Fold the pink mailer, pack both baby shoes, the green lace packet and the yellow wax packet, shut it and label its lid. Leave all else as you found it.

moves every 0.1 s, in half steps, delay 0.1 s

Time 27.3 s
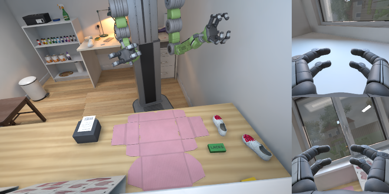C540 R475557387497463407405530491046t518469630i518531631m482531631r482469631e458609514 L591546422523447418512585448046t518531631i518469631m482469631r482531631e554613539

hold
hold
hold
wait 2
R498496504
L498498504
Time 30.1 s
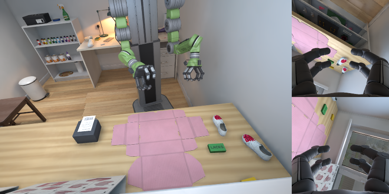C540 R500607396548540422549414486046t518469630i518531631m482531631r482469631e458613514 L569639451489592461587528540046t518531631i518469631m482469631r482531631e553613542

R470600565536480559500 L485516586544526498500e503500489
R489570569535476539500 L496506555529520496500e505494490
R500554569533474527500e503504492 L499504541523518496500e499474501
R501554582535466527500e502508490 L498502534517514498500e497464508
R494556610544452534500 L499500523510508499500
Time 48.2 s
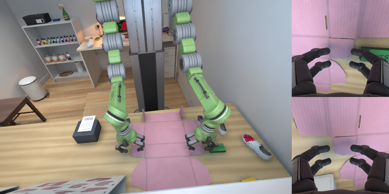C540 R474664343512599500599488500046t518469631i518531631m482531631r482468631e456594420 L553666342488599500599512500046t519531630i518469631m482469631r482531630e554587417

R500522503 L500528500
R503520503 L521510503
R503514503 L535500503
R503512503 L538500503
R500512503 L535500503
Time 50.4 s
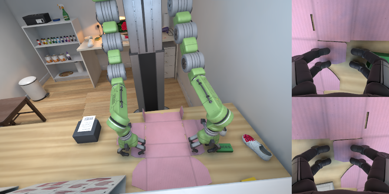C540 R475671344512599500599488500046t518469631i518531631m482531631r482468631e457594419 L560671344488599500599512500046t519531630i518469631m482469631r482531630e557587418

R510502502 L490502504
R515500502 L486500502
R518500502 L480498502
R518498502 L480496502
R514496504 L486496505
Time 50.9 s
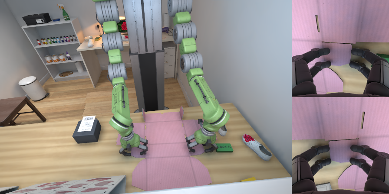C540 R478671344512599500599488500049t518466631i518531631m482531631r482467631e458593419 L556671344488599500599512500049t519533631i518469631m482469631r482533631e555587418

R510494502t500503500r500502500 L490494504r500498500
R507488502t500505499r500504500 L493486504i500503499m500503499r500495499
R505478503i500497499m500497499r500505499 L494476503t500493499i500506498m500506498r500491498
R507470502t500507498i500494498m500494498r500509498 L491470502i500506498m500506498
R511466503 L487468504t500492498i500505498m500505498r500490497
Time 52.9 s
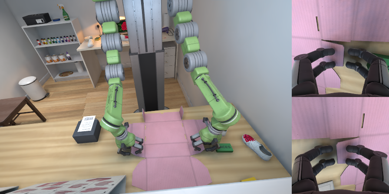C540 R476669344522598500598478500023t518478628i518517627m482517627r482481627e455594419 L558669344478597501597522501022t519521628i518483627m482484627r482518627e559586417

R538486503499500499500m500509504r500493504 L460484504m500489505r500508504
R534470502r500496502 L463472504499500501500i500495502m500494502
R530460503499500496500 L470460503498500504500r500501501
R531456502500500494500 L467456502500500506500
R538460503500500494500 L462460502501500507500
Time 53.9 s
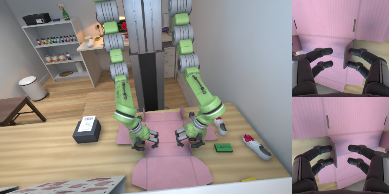C540 R497658344532595500595468500036t519474630i518525631m482526631r482474630e461593420 L537658344469595500595531501035t519526631i518475631m482474631r482526631e552590421

R538520503499500490500 L462518502498500510500
R528528504500500492500 L471528504500500508500
R518532502500500494500 L480532505500500506500t499499501
R510532502 L489530502
R504528502499500499500t500499500 L494528503r500501501
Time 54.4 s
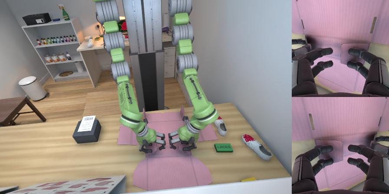C540 R504665344537593500593463500034t519476630i518525631m482526631r482475630e463591417 L530665344463593500593537501034t518524631i518475631m482474631r482525630e550589420

R500518503r500500501 L499518501
R497504503500500500500 L503504503t500501500
R477474502499500511500t500499501r500499501 L520476504499500490500
R455446503499500523500 L538452503500500479500
R443428503500500533500 L554432503500500467500e495508510
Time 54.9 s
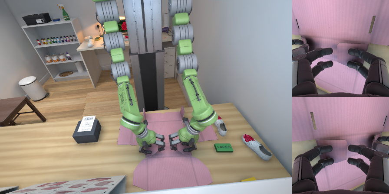C540 R500663344530595500595470501035t519475631i518525631m482526631r482475631e463592419 L534663344469595500595531501034t518525631i518475631m482474631r482526631e550590421

R440426502504500540500 L556424506503500462500t501501500e493500498
R449442492516498542500 L549424515519502464500e489472472
R460464485528498537500 L537432523536504468500t500497500i500503500m500503500r500497500e487442444
R477480489523498522500 L524446527544504477500t500497499i500504499m500504499r500496499
L514460528542502484500t500493497i500510496m500511496r500489496
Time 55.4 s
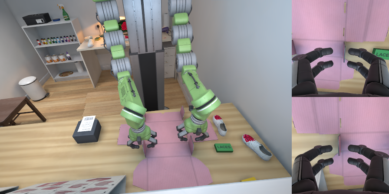C540 R488651342501599513600499500035t519475631i518525631m482526631r482474631e467580408 L546647348496598519600504501031t518523631i518477631m482476631r482524631e548583414

L506472522527502492500t500500499i500501499m500502499r500498499
R500494506499500501500 Lt500497499i500507498m500507498r500493498
L498494510503500500500t500502502i500497502m500496502r500504502
Li500497502m500497502r500503502
hold
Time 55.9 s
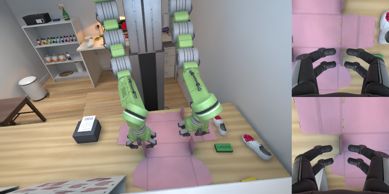C540 R488651342500599514600500501035t519475631i518525631m482526631r482474631e467580408 L547643351500595531600500500025t518522630i518480630m482480630r482520630e547576409

hold
hold
R502522509t500505500i500495500m500495500r500505500
R504546513
R506556516t500502500i500498500m500498500r500502500
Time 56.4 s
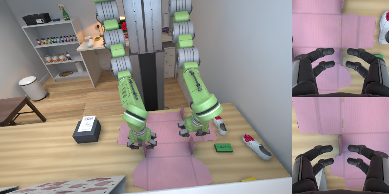C540 R488656343500599514600500500028t519478631i518522631m482522631r482477631e468580408 L547643351500595531600500501028t518522631i518478631m482478631r482522631e547576409

R507542510t500502499i500495498m500495498r500505498
R504524507t500499500i500498500m500498500r500503500
R501508504t500503500i500495500m500495500r500505500
Rt500503500i500496501m500496501r500504501
Rt500504500i500495500m500495500r500505500
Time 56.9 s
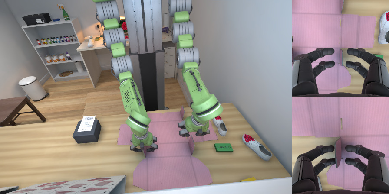C540 R489662344500599514600500501021t519481631i518517631m482517630r482483631e468579407 L547643351500595531600500501028t518522631i518478631m482478631r482522631e547576409

Rt500504500i500495500m500495500r500505500
R498496504t500504500i500495500m500495500r500505500
Rt500504500i500495500m500495500r500505500
Rt500504500i500495500m500495500r500505500
Rt500504500i500495500m500495500r500505500
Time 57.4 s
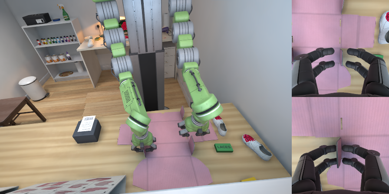C540 R489662344500599514600500501008t519487631i518510631m482510631r482490631e468579407 L547643351500595531600500501028t518522631i518478631m482478631r482522631e547576409

Rt500504500i500495500m500495500r500505500
Rt500504500i500495500m500495500r500502500
R500498506497500500500t500505500i500500499m500500499r500500499
R500496508489500499500t500501499i500497498m500497498r500504498
R499492514476500500500t500506495i500489492m500489492r500513492
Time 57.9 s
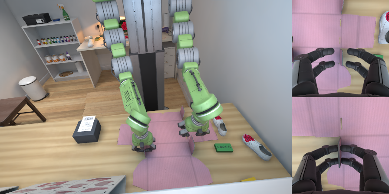C540 R489662344500599511600500500000t519492631i518508631m482508631r482491631e468583410 L547643351500595531600500501028t518522631i518478631m482478631r482522631e547576409

R497488521467500500500t500510491i500480486m500481486r500520486
R497488524462500499500t500512491i500478484m500479484r500522483
R499490523459500499500i500479485
R500492524457500501500
R499494523457500501500
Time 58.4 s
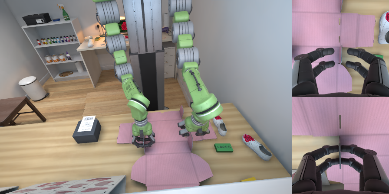C540 R489659348500598479600500500000t519492629i518506630m482506630r482492631e463602434 L547643351500595531600500501028t518522631i518478631m482478631r482522631e547576409

R500496524457500501500m500479484
R499498523455500500500 L501508507t500499500i500501500m500501500r500499500
R500500524455500500500 L503528516
R499500523455500500500 L506548522
R500502524455500500500 L504556523
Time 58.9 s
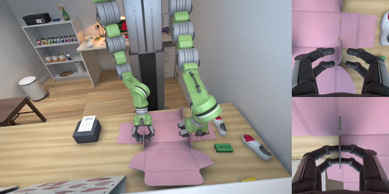C540 R489658352500584445600500500000t519492629i518506629m482506631r482492631e457611457 L547649353500595531600500501026t518521631i518479630m482479631r482521631e548578410

R499504520462500499500 L502552520
R499504511479498500500 L498542518
L495528512t500495500i500505500m500505500r500495500
R500504500497500500500 L495514507
L500504503i500505500m500505500r500495500
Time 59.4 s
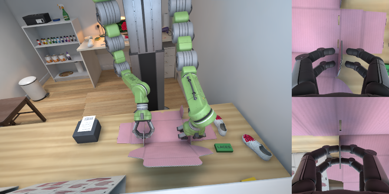C540 R489658354501574432600500500000t519492629i518506629m482506631r482492631e453613466 L547659357500595531600500501019t518518631i518482631m482483631r482518631e548582413

Rt500511494i500479487m500479483r500523482 Lt500497500i500505500m500505500r500495500
L500498503t500497500i500505500m500505500r500495500
Lt500497500i500505500m500505500r500495500
Lt500496500i500505500m500505500r500495500
Lt500496500i500505500m500505500r500495500
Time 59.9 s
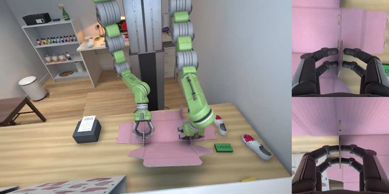C540 R489658355501574433600499500000t519492629i518506630m482506631r482492631e453613466 L547659357500595531600500501008t518513631i518489631m482489631r482511631e548582413

Lt500496500i500505500m500505500r500495500
Lt500501500i500505500m500500499r500495500
Lt500496497i500506496m500508495r500494496
Lt500491493i500512491m500516489r500487490
Lt500486490i500518485m500522484r500481484
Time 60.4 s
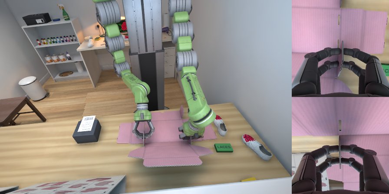C540 R489658354501574433600499500000t519492629i518506630m482506631r482492631e453613466 L547659357500595531600500500000t518510630i518495630m482491630r482506630e548582413

Li500517486
Rt500506497i500488494m500487491r500514491 Lt500488492
Rt500501500i500498500m500498500r500502500 Lt500489492
Rt500499500i500501500m500501500r500499500 Li500518486
Rt500498500m500502500r500498500
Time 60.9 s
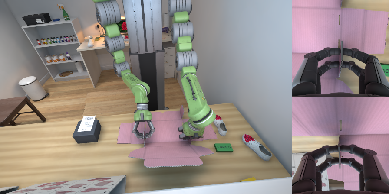C540 R489658354501574432600499500000t519491630i518507630m482507632r482491632e453613466 L547659357499595531600500500000t518508629i518494629m482492630r482507630e548582413

Rt500498500i500502500m500502499r500498499
Rt500497500i500503500m500502500r500498500
Rt500492500i500510500m500510499r500492499
hold
Rt500495501
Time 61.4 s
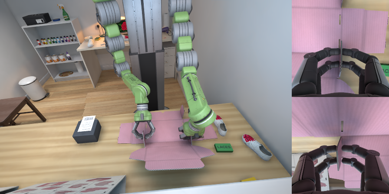C540 R489658354501573432600500500016t519483630i518515630m482515630r482485631e453613466 L547659357500595531600500501000t518508629i518494629m482493630r482507630e548581412

Ri500503501m500503500 Lt500490494i500519487r500479484
hold
hold
R500486508508500500500 L500500506492500500500
R497458524530500500500 L499502511480500499500
R498438537548500500500 L499504520467500500500
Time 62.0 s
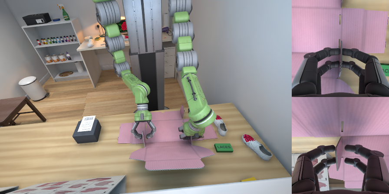C540 R489657355500576435600500500020t519482631i518518631m482518630r482482631e454613464 L547659357500596528600500501000t518508629i518494629m482493631r482507630e548587417

R499438541559500500500 L500506524459500499500
R499456538565500501500 L500510527455500500500
R500476530565500501500 L500512524455500500500
R497494524566500502500 L499516523455500500500
R496508520568500501500 L499518520456500499500t500491495i500518488m500520484r500479483
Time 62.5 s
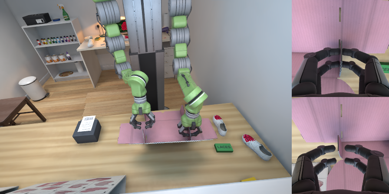C540 R489647366500598481600500500020t519482631i518518631m482518630r482482631e461605444 L547660361500600493600500501000t518508629i518494629m482493630r482507630e548605444

R496514517567500499500 L500520518460500498500
R499518517565500501500 L501520516466500498500
R501514516554500500500 L501518513470500500500
R500506508530500500500 L501518510476500500500
L502516509482500500500
